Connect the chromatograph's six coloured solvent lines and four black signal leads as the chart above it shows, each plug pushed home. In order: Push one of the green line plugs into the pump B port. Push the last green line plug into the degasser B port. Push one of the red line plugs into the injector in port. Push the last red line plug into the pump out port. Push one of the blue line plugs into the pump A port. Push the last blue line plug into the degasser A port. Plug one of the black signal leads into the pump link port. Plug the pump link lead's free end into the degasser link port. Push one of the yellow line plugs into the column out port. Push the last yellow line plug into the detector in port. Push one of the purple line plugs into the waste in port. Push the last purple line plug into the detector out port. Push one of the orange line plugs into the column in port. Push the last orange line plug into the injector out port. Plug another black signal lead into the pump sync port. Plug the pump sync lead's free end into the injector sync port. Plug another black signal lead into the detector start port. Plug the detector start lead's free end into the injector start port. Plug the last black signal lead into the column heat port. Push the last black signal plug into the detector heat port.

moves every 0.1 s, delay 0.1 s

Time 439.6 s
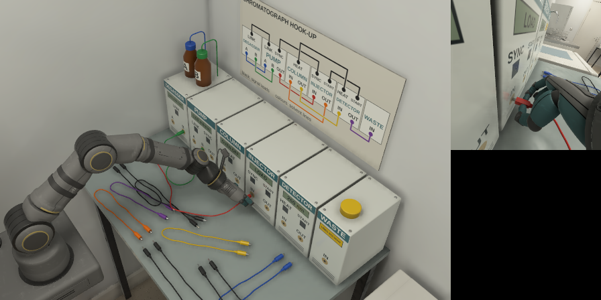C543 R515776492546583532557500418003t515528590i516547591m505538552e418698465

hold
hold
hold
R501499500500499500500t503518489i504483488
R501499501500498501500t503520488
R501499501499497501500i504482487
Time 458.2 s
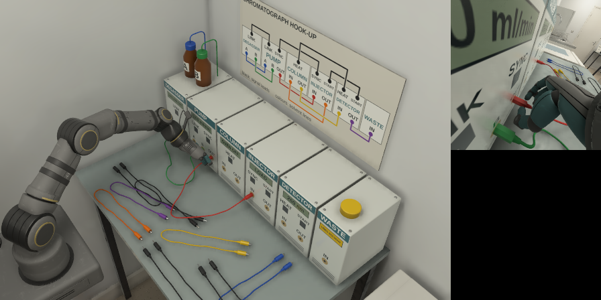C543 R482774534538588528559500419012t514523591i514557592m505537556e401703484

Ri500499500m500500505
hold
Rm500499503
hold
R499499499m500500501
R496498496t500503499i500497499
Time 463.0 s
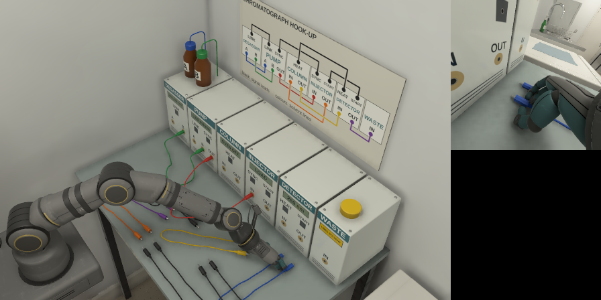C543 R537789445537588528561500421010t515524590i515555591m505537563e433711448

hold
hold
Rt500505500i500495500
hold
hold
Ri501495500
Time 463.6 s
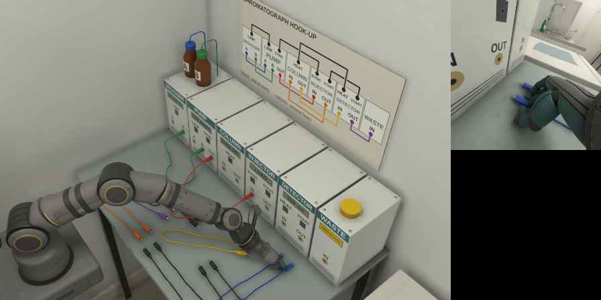C543 R537789445537588529561500421004t515527590i515551591m505537563e433711448

Rt500498500i500499500
Rt500500499i501497499m500500498
Rt500503498i501495497m500500497
Rt500505498
R500498501t501507498i501494498m500500497
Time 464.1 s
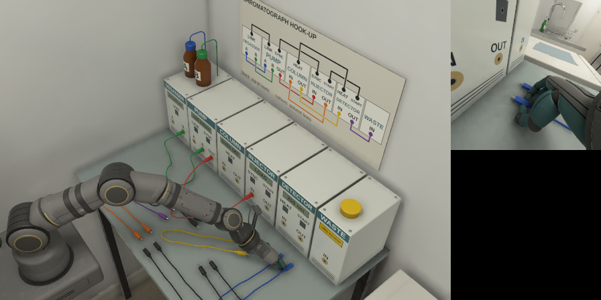C543 R537790445537588528561500421003t515527589i516549591m505537561e433711448

R500495500t500504499i500497499m500500497
R500489500
R500483500t500502499i500498499m500500497
R500479500
R500477500
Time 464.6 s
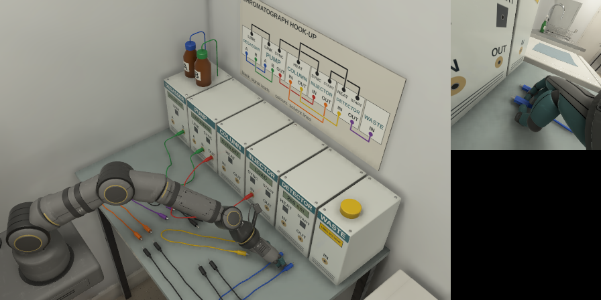C543 R537787445537588529561500421003t515528590i515549591m505537557e432709448

R500480500
hold
hold
hold
hold
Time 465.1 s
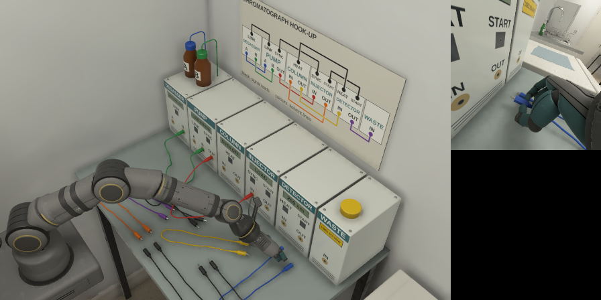C543 R537781445537588528561500421003t515527590i515549591m505537556e431706446

R500498500
R498494499500501501500t501504499i501496498
R495488498t501505498i501495497m500501498
R490478497500503502500t501506498i501494497
R484468495499504503500e484476500
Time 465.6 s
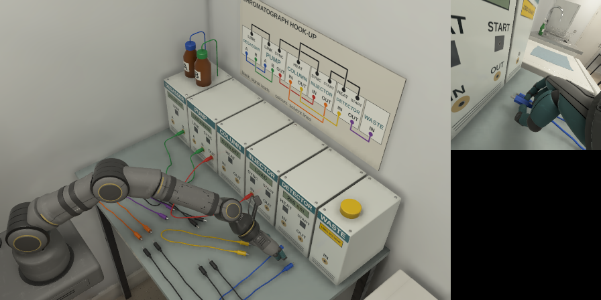C543 R535778445537589528560500420003t515528590i515549591m505537554e430704446

R476457492499505504500m500500499e477467499
R468449490500506504500m500500499
R461444488501506504500t500507497i501493497
R457443487501506504500t501508497i502492496
R454443486501506504500t501510496i502491495
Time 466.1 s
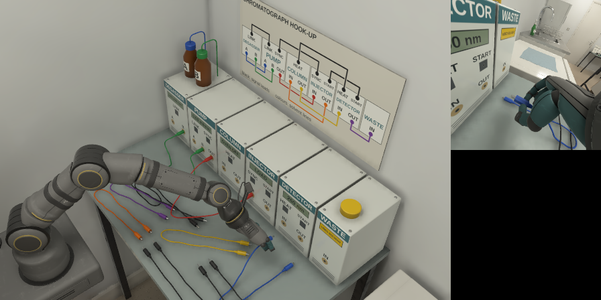C543 R524760441535590526554503416003t515528590i515548591m505538553e418689444

R452444485501506503500t501511495i502489494
R451445485501506503500t502512494i502488493
R452445485502506502500t502512494
R454444486502505500500
R458441487502505498500
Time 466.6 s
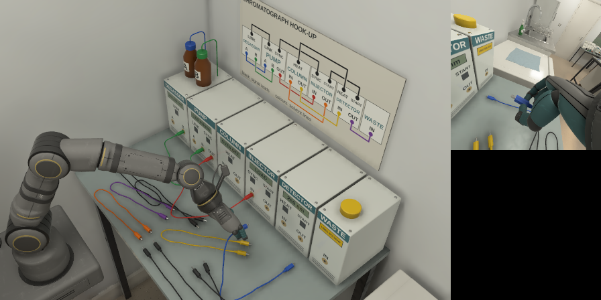C543 R506739435535590525547506412002t515529590i515548591m505538553e399676439

R462438489502504496500
R467435490502504495500
R472432491502504493500
R476430492502504492500
R479429493502503491500
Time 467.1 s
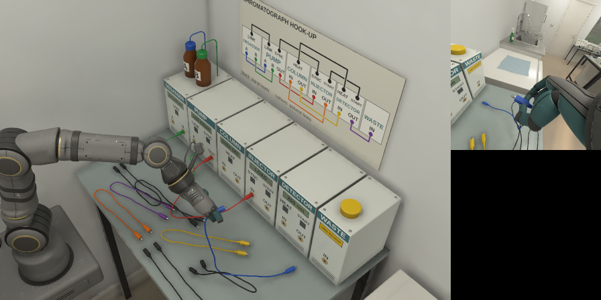C543 R494714431543587525543505410002t515529590i515548591m505538553e382672436

R482428495502503491500t501511495i502490494
R485428496502502490500t501509496i502491495
R488428497502502490500t501505498i501495497m500500499
R491427497502502489500i501495498
R493428498502502489500
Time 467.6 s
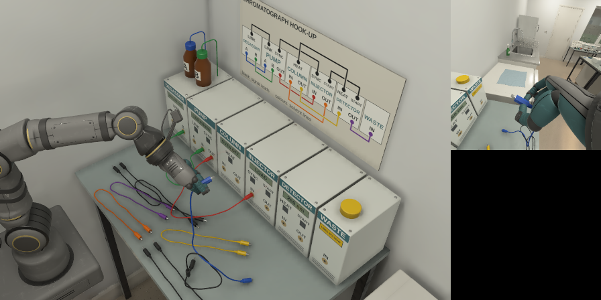C543 R488686429555579526541502409002t515528590i515549591m505538552e375671435

R495431498502502490500
R497437499502501491500
R499447500502500493500
R500458500502500495500i501493496
R500470500t501507497i502492495m500500501
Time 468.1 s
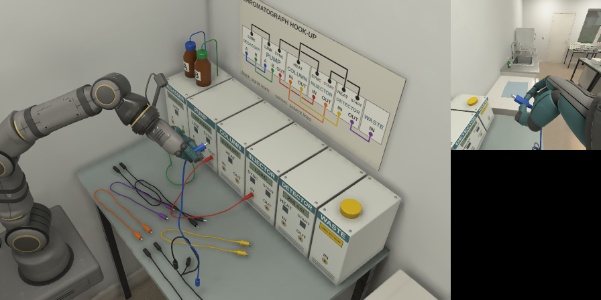C543 R487662428564572528539500408003t515528590i515549592m505538552e378671435

R501480500t501509496i502491494
R501488500500500499500t500505498i501494497
hold
R501497500500500499500
Rt501505498
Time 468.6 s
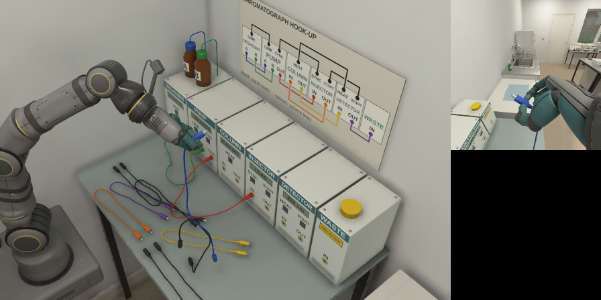C543 R487657428565571528539500408003t515528590i515549591m505538553e381672435

hold
hold
hold
hold
hold
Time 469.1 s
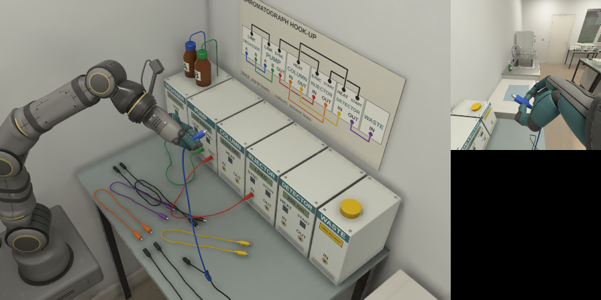C543 R487657428565571528539500408003t515528590i515549591m505538553e381672435

R501501500
hold
hold
hold
hold
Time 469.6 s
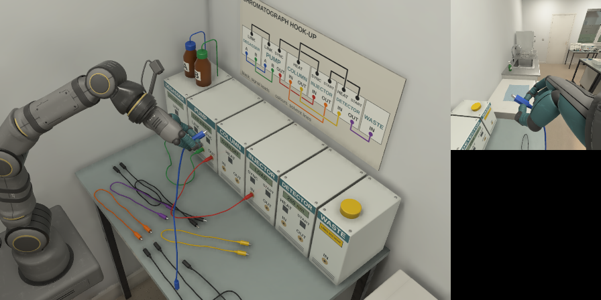C543 R487657428565571528539500408003t516528590i515549591m505538553e381672435

hold
hold
hold
hold
hold
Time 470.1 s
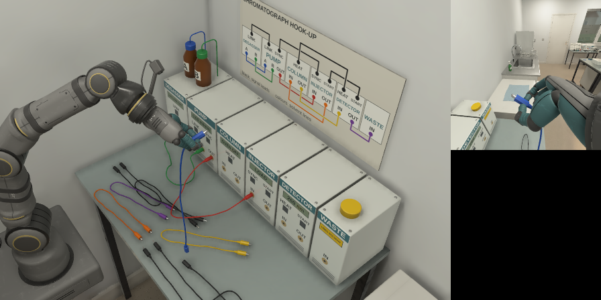C543 R487657428565571528539500408003t516528590i515549591m505538553e381672435

hold
hold
hold
hold
hold
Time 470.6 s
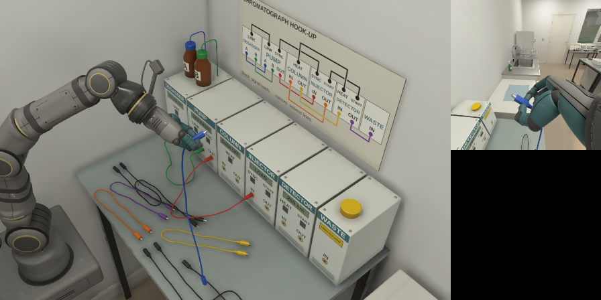C543 R487657428565571528539500408003t516528590i515549591m505538553e381672435

hold
hold
hold
hold
hold
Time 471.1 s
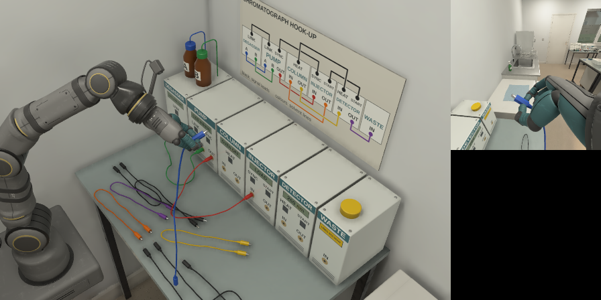C543 R487657428565571528539500408003t516528590i515549591m505538553e381672435

hold
hold
hold
hold
hold
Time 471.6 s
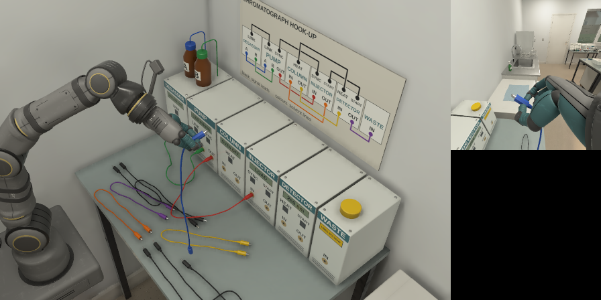C543 R487657428565571528539500408003t516528590i515549591m505538553e381672435

hold
hold
hold
hold
hold
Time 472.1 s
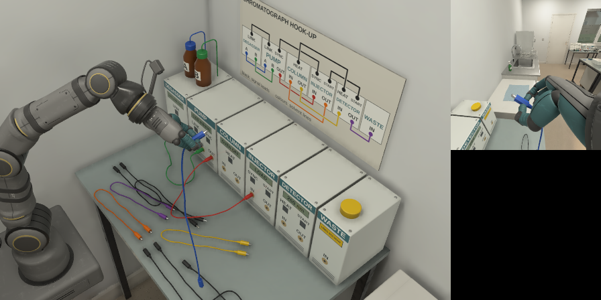C543 R487657428565571528539500408003t516528590i515549591m505538553e381672435

hold
hold
hold
hold
hold
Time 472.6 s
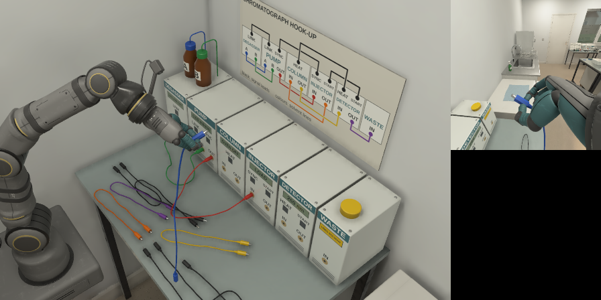C543 R487657428565571528539500408003t516528590i515549591m505538553e381672435

hold
hold
hold
hold
hold
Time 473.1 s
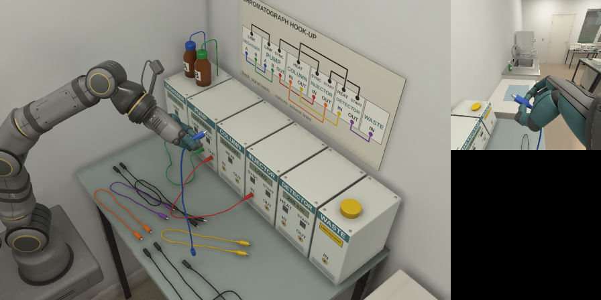C543 R487657428565571528539500408003t516528590i515549591m505538553e381672435

hold
hold
hold
hold
hold
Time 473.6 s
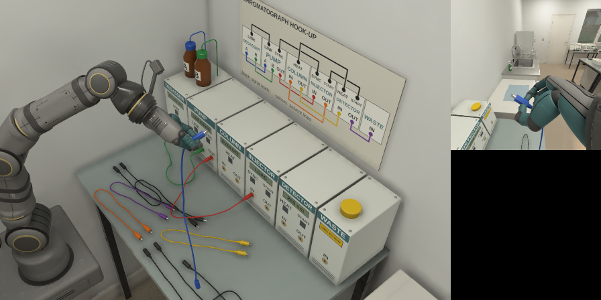C543 R487657428565571528539500408003t516528590i515549591m505538553e381672435

hold
hold
hold
hold
hold
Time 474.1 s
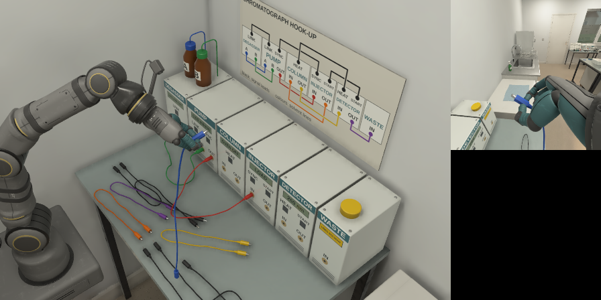C543 R487657428565571528539500408003t516528590i515549591m505538553e381672435

hold
hold
hold
hold
hold
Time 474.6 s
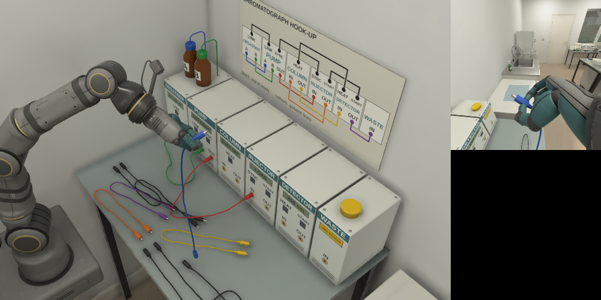C543 R487657428565571528539500408003t516528590i515549591m505538553e381672435

hold
hold
hold
hold
hold
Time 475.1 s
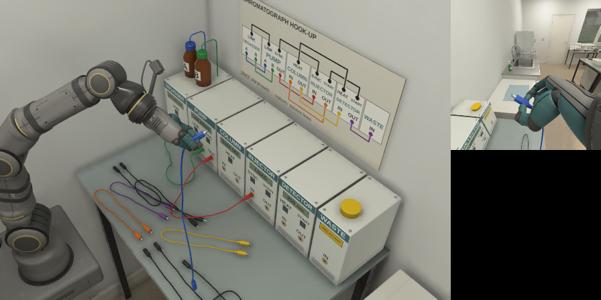C543 R487657428565571528539500408003t516528590i515549591m505538553e381672435

hold
hold
hold
hold
hold
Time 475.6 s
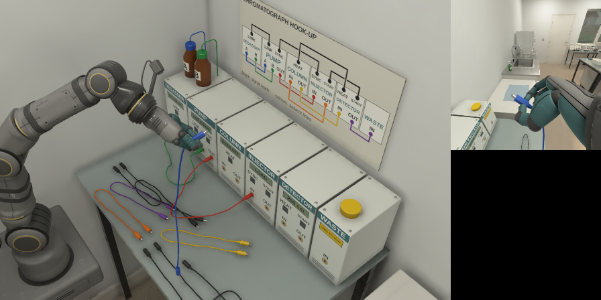C543 R487657428565571528539500408003t516528590i515549591m505538553e381672435

hold
hold
hold
hold
hold
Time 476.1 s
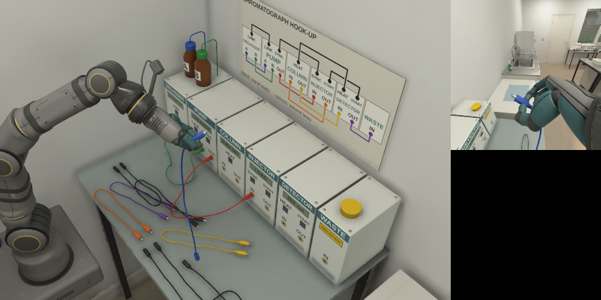C543 R487657428565571528539500408003t516528590i515549591m505538553e381672435

hold
hold
hold
hold
hold
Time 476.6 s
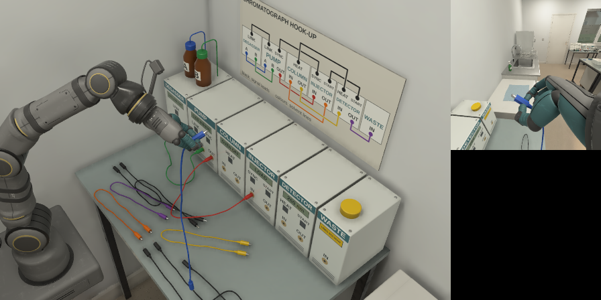C543 R487657428565571528539500408003t516528590i515549591m505538553e381672435

hold
hold
hold
hold
hold
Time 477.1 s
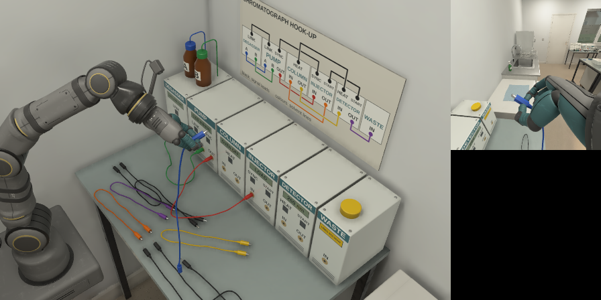C543 R487657428565571528539500408003t516528590i515549591m505538553e381672435

hold
hold
Rt499505498
hold
hold
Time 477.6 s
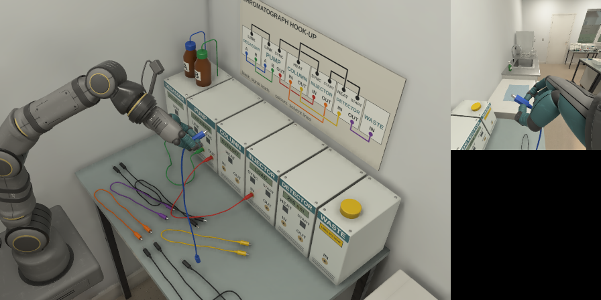C543 R487657428565571528539500408003t515528590i515549591m505538553e381672435

hold
hold
hold
hold
hold
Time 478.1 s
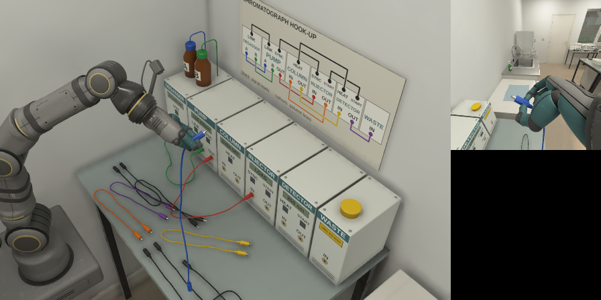C543 R487657428565571528539500408003t514528590i515549591m505538553e381672435

hold
hold
hold
hold
hold
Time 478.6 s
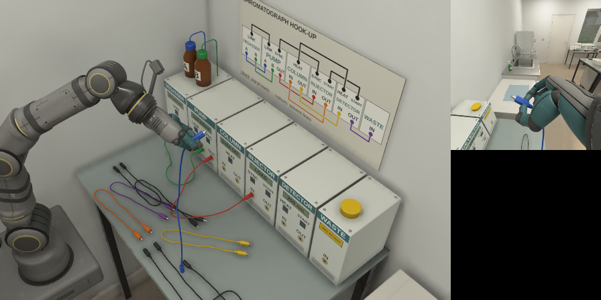C543 R487657428565571528539500408003t514528590i515549591m505538553e381672435

hold
hold
R502500512500502501500
R504501522501504502500t501505499
R507507525501508505500
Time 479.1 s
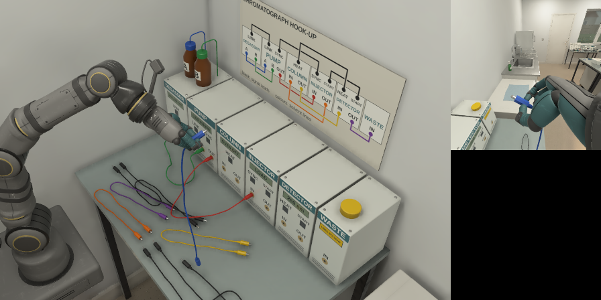C543 R487657431565571527538501408003t514528590i515549591m505538553e382672436

R510516521501513509500
R512530516499519514500
R513542514498524518500
R513551516496526519500
R512554519495525518500t502507497i502493496
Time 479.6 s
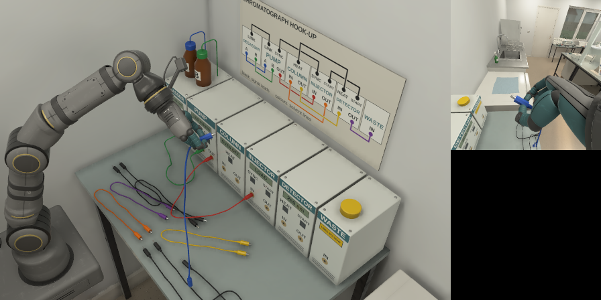C543 R491669437556582512515504401003t514528591i515548591m505538553e395675441

R511547522495519513500t502509496i502492495
R509536526496512509500t502510495i502490494
R504523530498505504500t501506497i500494497m500500499
R499515534500499502500
R494512538502492501500
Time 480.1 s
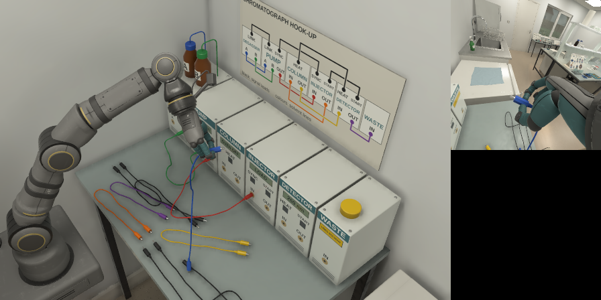C543 R493683447547588499498500400003t515528590i516548591m505538552e405680448

R491512543503486500500
R489515548504481501500
R488517554505479501500
R486521560505479502500i501495497
R485523563505480502500
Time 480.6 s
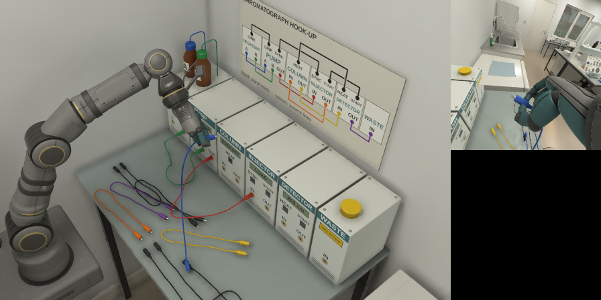C543 R488688466545588514520505402003t515528590i515548591m505538552e397677448

R485522557503483502500m500500501
R487520548502487502500t501507497i501494497
R488519541502490503500t501506498i501495498
R489518537501492503500
R489519535501493503500
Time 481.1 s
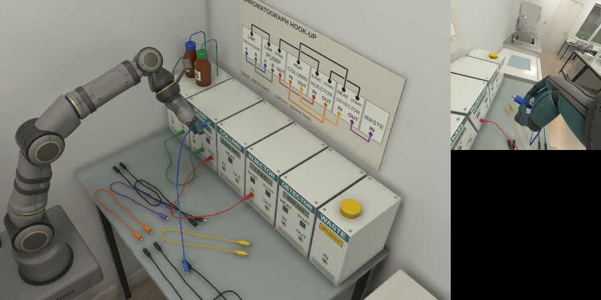C543 R483696485539589524537509407003t515528590i515548591m505538553e395676450

R489520533500493503500t501506497
R488522533500493503500
R488524533500493503500
R485531539499493504500
R482540545499492504500
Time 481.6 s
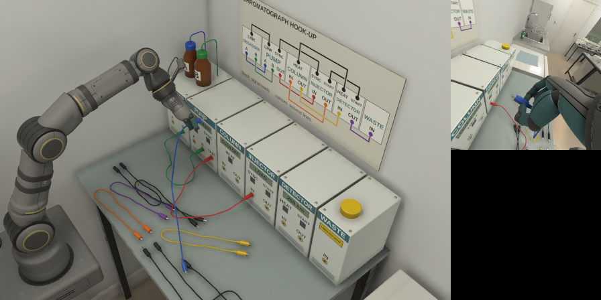C543 R477705498533591527545510411003t516528590i515548591m505538553e395677453

R480548550498492505500
R479552551497492505500
R478555550496493504500
R478557548496493504500
R479558546496494503500
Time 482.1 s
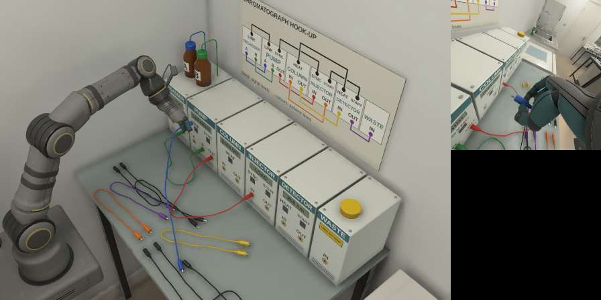C543 R469725517525593525553509415003t516528590i515548591m505538553e398681461

R479559545496494502500
R479560543495495501500e505523534
R479562541495495500500
R482563538495495499500
R485565536495494499500
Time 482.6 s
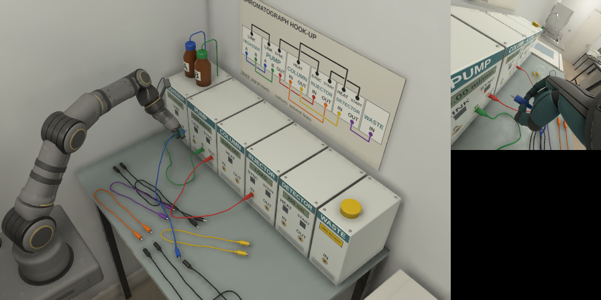C543 R460748534522595521558504419003t516528590i515548591m505538553e400690474

R490566533496494498500
R493565531497494497500
R501558529500496495500i501494496
R508547527503497494500t500508497i501492496
R515532523505499494500t501509496i502491495
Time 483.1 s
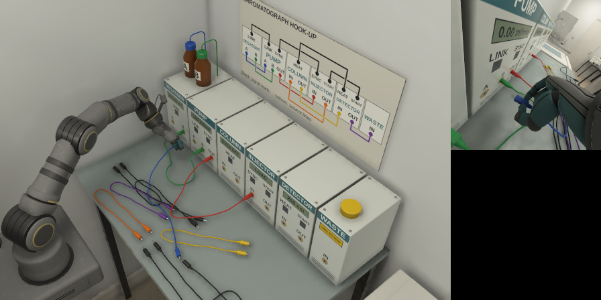C543 R458772546525595519563499423003t516528590i515548591m505538553e402705486

R517519519507499494500t501511495i502490494
R516509513506500495500t501512494i502489493
R513504509t501513493i502488492
R508502505503500498500t501509496i501491495
Rt501505498i499495497m500500499
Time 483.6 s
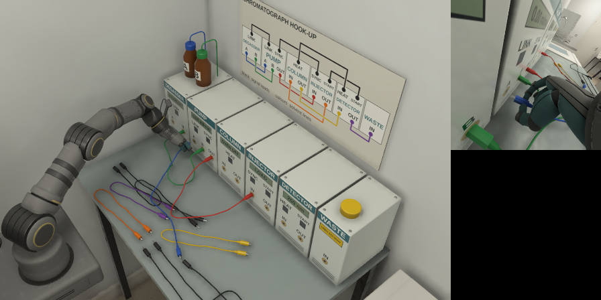C543 R464777552530592525564500423002t515529590i516548591m505538553e403712489

hold
Ri501495498
hold
hold
hold
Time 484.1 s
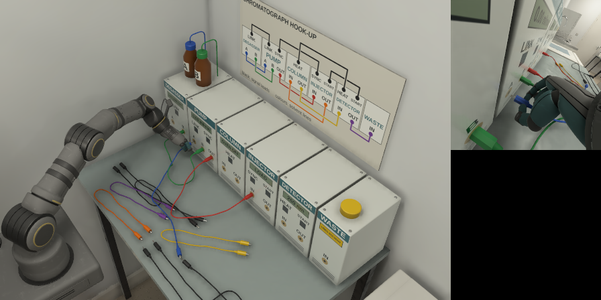C543 R464777552531591526564500423003t515528590i515549592m505538552e403712489

hold
R500498499
hold
hold
hold
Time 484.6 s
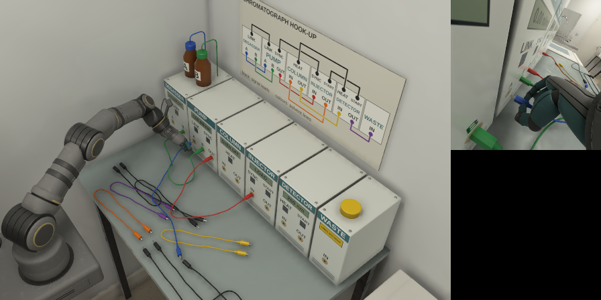C543 R464777552531591526564500423003t515528590i515549592m505538552e403712489

hold
R501499499500501499500
R502499499501503498500
R503499500
R504499500
R504499501
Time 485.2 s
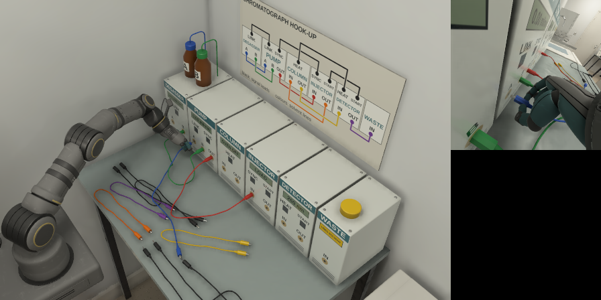C543 R465776552533591526562500421003t515528590i515549592m505538552e403713489

R504499501
R504499502
hold
R503500501
hold
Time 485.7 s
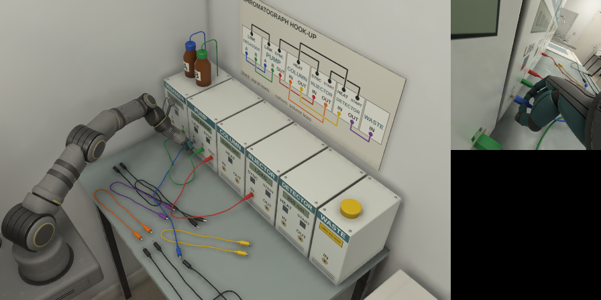C543 R466776553533591526562500421003t515528590i515549592m505538552e403715490

hold
Rt502506498i501493497m500500501
Rt502507497i501492496
Rt502509496i502491495
Rt502510495i502490494
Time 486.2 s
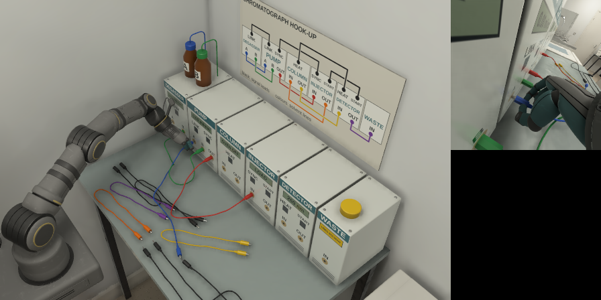C543 R466776553533591526562500421002t515528590i515548591m505538553e403715490

Rt502512494i502489493
Rt502513494i502488492
hold
Ri500487492
R500499500501500499500t503516491i501484489
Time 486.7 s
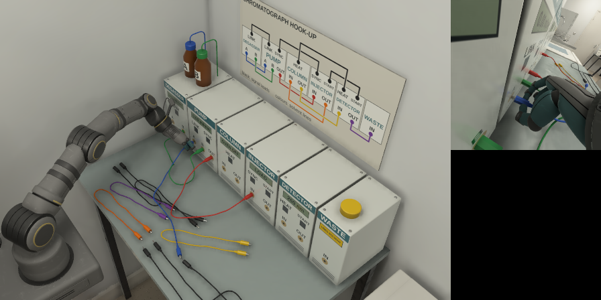C543 R466776553533591526562500421002t515529590i517548591m505538553e403715490

R499499500503501496500t504518489i503483488
R499499500505502494500t504515492i503486491
R500499501506502493500t503511494i502490494m500501499
R500499501505501494500t502508496i501493496
R501499501t502509496i502492496
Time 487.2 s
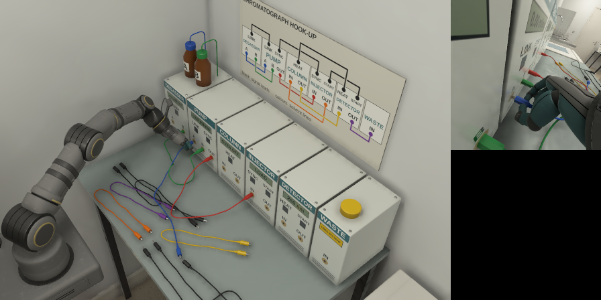C543 R466776554540587530560500420002t516529590i515548591m505538552e402713490

R502499501t502511495i502490494
R503500502t502513493i502487492m500499500
R505500503t502515492i502485491
R505500504t503517491i503484490
R506499505t503518489i502482487
